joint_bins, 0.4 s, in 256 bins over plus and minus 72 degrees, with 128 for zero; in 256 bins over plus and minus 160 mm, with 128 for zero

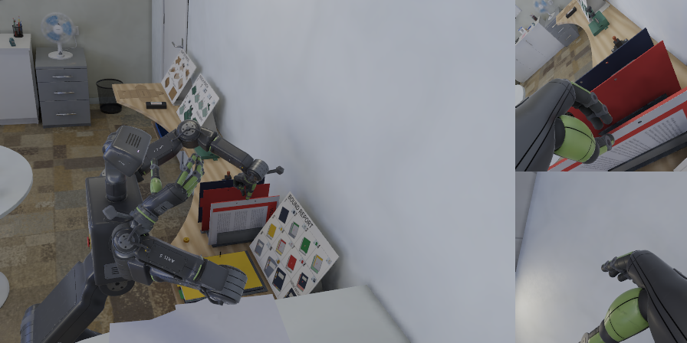R joints 102 44 28 136 70 -104 130, 139 -299 1511, 32 76 56, 75 -56 34, 96, tips 15 -12 123, 21 106 124, 4 106 125, -13 107 122, -28 104 102. L joints 119 13 -125 73 -82 105 -43, 545 196 1041, 1 7 -100, 2 -100 -7, 11, tips 15 -34 124, 24 -60 125, 7 -60 125, -9 -40 66, -22 -39 60. Torso joints 393. Base. Camera -91 -1352 2117, 35 80 -50, 93 -34 10

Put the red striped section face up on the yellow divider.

128 128 128 128 128 128 128 255 128 128 128 128 128 128 128 128 128 128 128 128 128 128 128 124 128 127 128 126 125 130 18 129 124 127 128 129 127 127 130 127 128 128 128 129 128 127 128 128 128 128
